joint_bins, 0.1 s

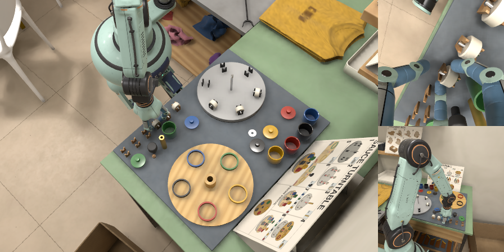R joints 37 9 136 17 29 -52, 236 -188 38, 0 4 -100, 100 -1 0, 32, tips 0 -26 147, 21 12 148, -20 11 151. Torso joints 172. Base. Camera 797 -463 1171, -36 27 -89, 71 70 -7

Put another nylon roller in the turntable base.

128 127 128 128 129 128 52 128 128 128 128 128 128 128 128 128 128 128 128 128
